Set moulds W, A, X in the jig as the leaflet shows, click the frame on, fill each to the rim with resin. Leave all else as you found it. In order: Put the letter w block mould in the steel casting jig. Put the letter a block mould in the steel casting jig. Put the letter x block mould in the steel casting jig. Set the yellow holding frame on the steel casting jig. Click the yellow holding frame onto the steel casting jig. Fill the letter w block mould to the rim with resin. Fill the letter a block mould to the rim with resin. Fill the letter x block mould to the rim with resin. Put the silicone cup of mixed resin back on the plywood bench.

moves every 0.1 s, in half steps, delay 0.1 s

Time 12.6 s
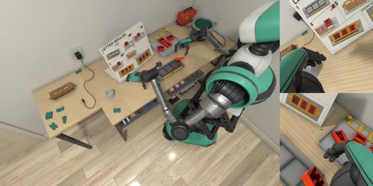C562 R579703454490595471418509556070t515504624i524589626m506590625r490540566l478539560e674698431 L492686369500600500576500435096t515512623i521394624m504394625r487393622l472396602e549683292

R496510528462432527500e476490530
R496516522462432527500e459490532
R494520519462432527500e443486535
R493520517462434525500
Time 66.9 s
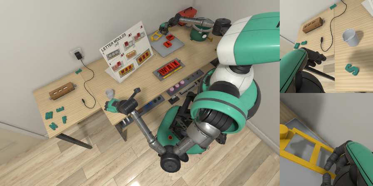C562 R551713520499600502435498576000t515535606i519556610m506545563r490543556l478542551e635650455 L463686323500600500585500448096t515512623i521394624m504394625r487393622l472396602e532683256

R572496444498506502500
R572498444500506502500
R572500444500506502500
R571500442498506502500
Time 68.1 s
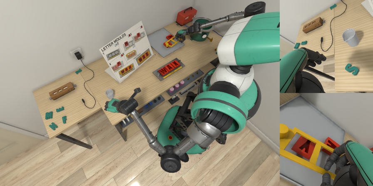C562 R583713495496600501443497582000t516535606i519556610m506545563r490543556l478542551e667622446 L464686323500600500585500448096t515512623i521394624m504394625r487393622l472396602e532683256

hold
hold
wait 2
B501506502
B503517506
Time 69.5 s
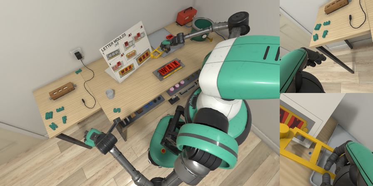C562 R543713461496600501436497577000t516535606i519556610m506545563r490543556l478542551e635622422 L440686279500600500590500456096t515512623i521394624m504394625r487393622l472396602e516683222

B510559520
B508552517
B506542514
B505530509
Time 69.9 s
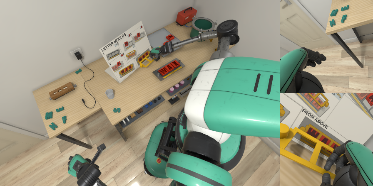C562 R522712439497600501432497573000t516535606i519556610m506545563r490543556l478542551e614622405 L428687251500600500592500461096t515512623i521394624m504394625r487393622l472396602e506683198

B503516505
hold
hold
hold
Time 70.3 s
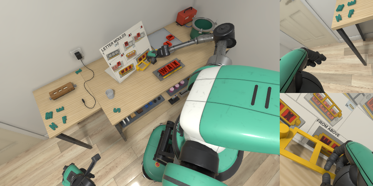C562 R516712433496600501431497572000t516535606i519556610m506545563r490543556l478542551e607622398 L425687244500600500592500462096t515512623i521394624m504394625r487393622l472396602e504683190

Rt506521488
hold
hold
hold
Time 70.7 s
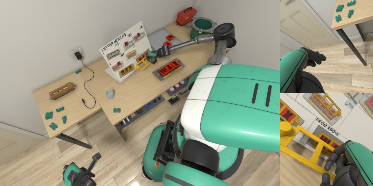C562 R517713433496600501431497572000t517535607i519555609m506545563r490543556l478542551e607622398 L426687245500600500592500462096t515512623i521394624m504394625r487393622l472396602e503683190

hold
hold
hold
R516496495500502500500t504524484i504484488
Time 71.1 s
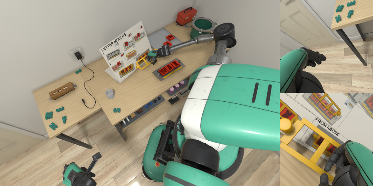C562 R517713434496600501431497572000t519536608i520549603m506545563r490543556l478542551e608622399 L426686245500600500592500462096t515512623i521394624m504394625r487393622l472396602e503683190

R535494489500506502500t501521485i502487493
R561492483500510504500i503487493
R563492481500510504500
R539494489500506502500t502521486i503485490
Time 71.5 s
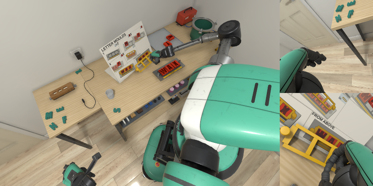C562 R523712432495600501434496575000t519539606i520549605m506545563r490543556l478542551e611617396 L426686245500600500592500462096t515512623i521394624m504394625r487393622l472396602e503683190

Ri504484489
R498500500
Rt502517488i503486490m500501498r500501499l500500499
Rt501512492i502490493r500501498l500501498
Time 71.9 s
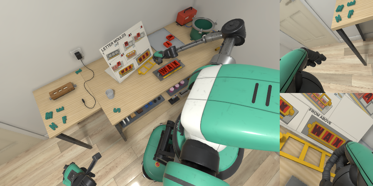C562 R528711431494600502436495577000t518541606i520549606m506545562r490543556l478542551e613614394 L426686245500600500592500462096t515512623i521394624m504394625r487393622l472396602e504683190

Rt501508494i502494496
R496492500500508500500t500504496i501498498m500499500r500499500l500499500
R490486501500522500500t499495500i499509501m500497504r500496503l501497505
R478488502498542500500t499487500i498518502m500498512r500497511l501497506
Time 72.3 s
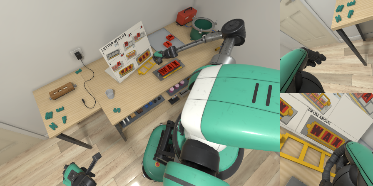C562 R527710431494600502439495579000t518539606i520550605m506545561r490543554l477542549e613614394 L426686245500600500592500462096t515512623i521394624m504394625r487393622l472396602e503683190

R468500505498562498500t499485502i498520503r500498510l501498509
R460508505498572498500i498512501l501499506
R460510505498576496500t500496500m500501504r500500502
R460510505498578496500r500500502
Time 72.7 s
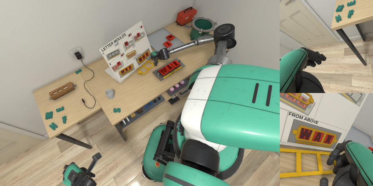C562 R521710432496600502477497597016t517525607i518569608m506543572r490540565l479539558e608623398 L426686245500600500592500462096t515512623i521394624m504394625r487393622l472396602e504683190

R460508503498578496500t500501499i500499500r500500501l500500501
R460510503498578498500t500501500
R460510503498578498500
R464518503498568496500t500501500i500499500
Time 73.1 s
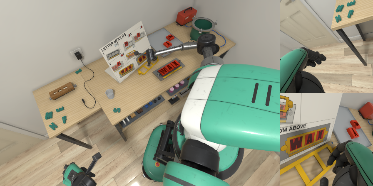C562 R514712433498600501530500595015t517526606i517568608m506544574r490540566l478539559e593641403 L426686245500600500592500462096t515512623i521394624m504394625r487393622l472396602e503683190

R472526502498554496500
R482534502500534498500t500501500i500499500
R492532501500516500500t500501500i500499500
R500522500
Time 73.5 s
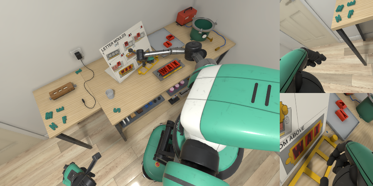C562 R508717433500600500560500580014t517527606i517567608m506544574r490540566l478539559e577652402 L426686245500600500592500462096t515512623i521394624m504394625r487393622l472396602e503683190

R502510500
hold
hold
hold
R500508502
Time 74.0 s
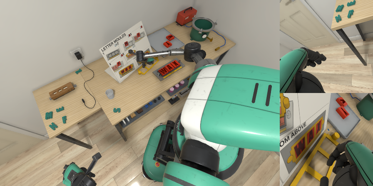C562 R508719433500600500560500580013t517527606i517567608m506544574r490540566l478539559e576654402 L426686245500600500592500462096t515512623i521394624m504394625r487393622l472396602e504683190

R502520502
R502530502502500498500
R502534502e492504499
R500532500e492508497
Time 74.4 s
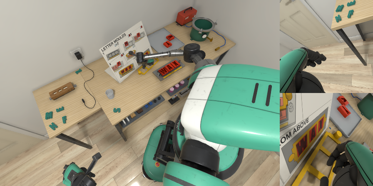C562 R509724434501600500560499580013t517527606i517567608m506544574r490540566l478539559e576655401 L426686245500600500592500462096t515512623i521394624m504394625r487393622l472396602e503683190

R500528500e496508496
R500522498
R502516500
R500508500
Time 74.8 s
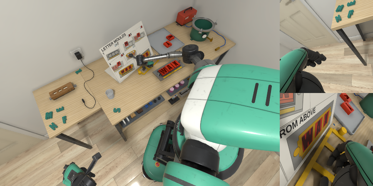C562 R509729434501600500560499580013t517527606i517567608m506544574r490540566l478539559e574657401 L426686245500600500592500462096t515512623i521394624m504394625r487393622l472396602e503683190

R500504500
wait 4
R500500500
R500502500
hold
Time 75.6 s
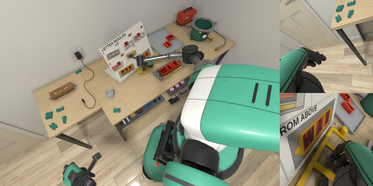C562 R509730434501600500560499580013t517527606i517567608m506544574r490540566l478539559e574657400 L426686245500600500592500462096t515512623i521394624m504394625r487393622l472396602e504683190

Rt500504500i500495500
R500502500
Rt500504500
Ri500495500
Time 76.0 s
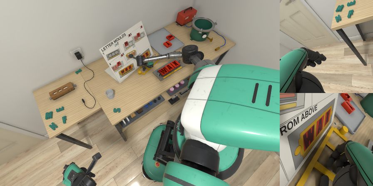C562 R509730434501600501560499580008t517530606i518563607m506544574r490540566l478539559e574657400 L426686245500600500592500462096t515512623i521394624m504394625r487393622l472396602e504683190

Rt500502500
Rt500502500i500495500
Rt500503500i500496500
Rt500498500i500496500
Rt500501499i500499499
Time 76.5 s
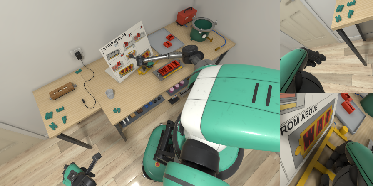C562 R509730434500600501560499580003t517532606i518558608m506544574r490540566l478539559e574657400 L426686245500600500592500462096t515512623i521394624m504394625r487393622l472396602e504683190

Rt501504498i501497498m500500497r500500498l501500498
Rt501508497i501495497r500500497
Ri501494497m500500497l501500497
Rt501508497i501492497m500500497r500500497
Rm500500497r500500497l501500497
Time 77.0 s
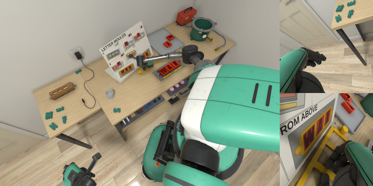C562 R509730434501600501560499580003t518533606i518558607m506544571r490540564l479539557e574657400 L426686245500600500592500462096t515512623i521394624m504394625r487393622l472396602e504683190

Rm500500497
Rm500500497r500500497l500500498
Rm500500497l500500498
R500500500t501510495i502490495m500500497r500501497
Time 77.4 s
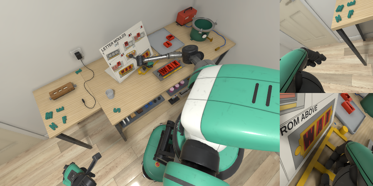C562 R509730434500600501560499580002t517533606i518558608m506544568r490540561l479539555e574657400 L426686245500600500592500462096t515512623i521394624m504394625r487393622l472396602e504683190

R500496500t502516491i503485491l500501499
R500490500t503521487i505481487m500501498l500501499
R500482500m500501498r500501498l500501499
R500476500t503522486i504480486l500501499
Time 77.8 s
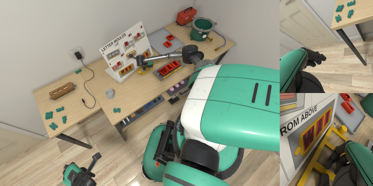C562 R509730434501600500560499580002t517533607i519558608m506544565r490541558l479540553e574657400 L426686245500600500592500462096t515512623i521394624m504394625r487393622l472396602e504683190

R502466500l500501499
R506454499m500500499r499501499l500501499
R524440494500504500500
R545434488500508500500
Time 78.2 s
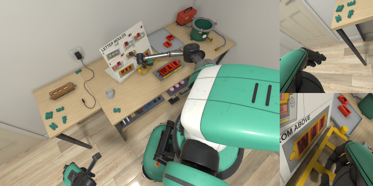C562 R509723434500600501560499580003t518533607i519558608m507545563r490542556l478541551e576655401 L426686245500600500592500462096t515512623i521394624m504394625r487393622l472396602e503683190

R571446480500512500500
R588464477498514500500
R598480474498516500500
R598484476498518500500
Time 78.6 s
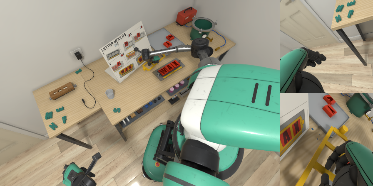C562 R522713430500600501566500576003t518533607i519558608m507545563r490542556l478542551e588646403 L426686245500600500592500462096t515512623i521394624m504394625r487393622l472396602e503683190

R596488474500518500500
R596490474498516498500
R584500477498514498500
R567508482498512500500
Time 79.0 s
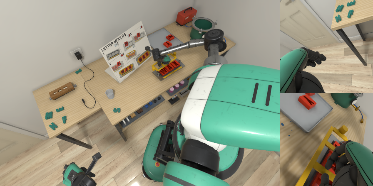C562 R541710425500600501574500568003t518533607i519558608m507545563r490542556l478542551e601631402 L426686245500600500592500462096t515512623i521394624m504394625r487393622l472396602e504683190

R539516489
R516520497
R504516500
R500506500
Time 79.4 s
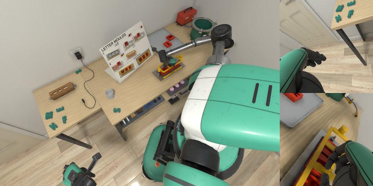C562 R550713423499600500577501564003t518533607i519558608m507545563r490542556l478542551e605625400 L426686245500600500592500462096t515512623i521394624m504394625r487393622l472396602e504683190

hold
hold
hold
R500502500502502500500
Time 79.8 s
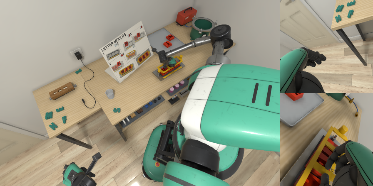C562 R550714423499600500577501564003t518533607i519558608m507545563r490542556l478542551e605625400 L426686245500600500592500462096t515512623i521394624m504394625r487393622l472396602e504683190

R500506500
R500512500504502500500
R502516502
R502516500504502500500
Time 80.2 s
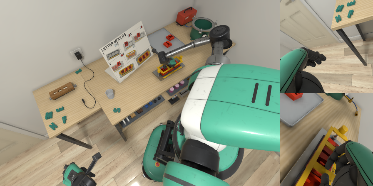C562 R550716423499600501578500563003t518533607i519558608m507545563r490542556l478542551e604626400 L426686245500600500592500462096t515512623i521394624m504394625r487393622l472396602e504683190

R500512500
R500508500
hold
hold
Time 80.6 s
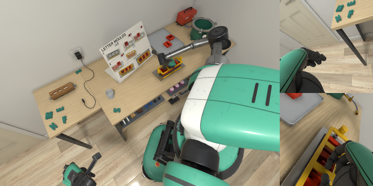C562 R550718423500600503578499562003t518533607i519558608m507545563r490542556l478542551e603628401 L426686245500600500592500462096t515512623i521394624m504394625r487393622l472396602e504683190

R500500500
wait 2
R500500500500498500500
R500502500
hold
R500504498
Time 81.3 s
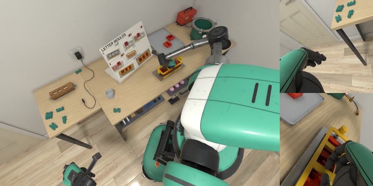C562 R550719423500600503578499563003t518533607i519558608m507545563r490542556l478542551e603628401 L426686245500600500592500462096t515512623i521394624m504394625r487393622l472396602e504683190

R500504498
R500504500
R500504500
R500506500
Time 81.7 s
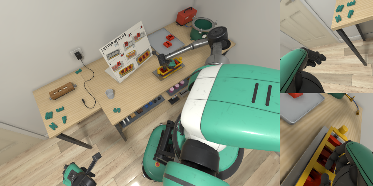C562 R550719423500600503578499563003t518533607i519558608m507545563r490542556l478542551e603629401 L426686245500600500592500462096t515512623i521394624m504394625r487393622l472396602e504683190

R500506500
R500506500
R500506500
R500506500
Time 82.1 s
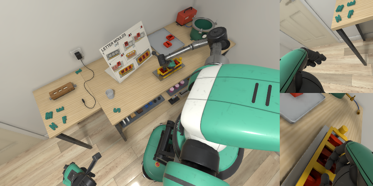C562 R550721423499600502578499563003t518533607i519558608m507545563r490542556l478542551e603629401 L426686245500600500592500462096t515512623i521394624m504394625r487393622l472396602e504683190

R500504500
R502504500
hold
hold
